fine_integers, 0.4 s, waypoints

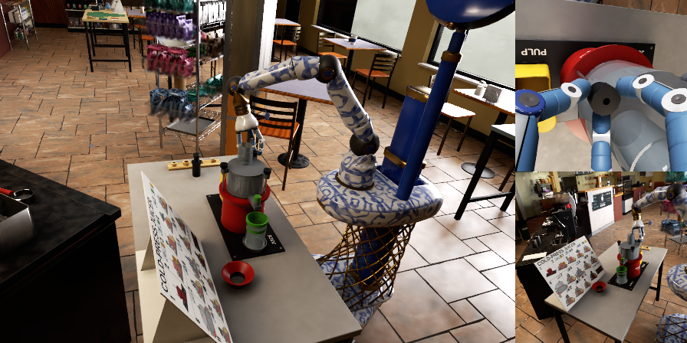R 473 -111 272, -23 33 -91, 46 87 20, 26, tips 0 -19 148, 21 12 147, -17 10 147. Base. Camera 924 1012 878, -34 -80 -50, -94 34 9
47321,-11140,27194,-6206,-27402,-4044,2581,0,-1908,14779,2070,1222,14724,-1685,1002,14730,0,0,0

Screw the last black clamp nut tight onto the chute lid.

47126,-11020,27162,-14601,-24945,-5295,763,0,-732,14141,469,275,13990,-374,263,13998,-13,9,1
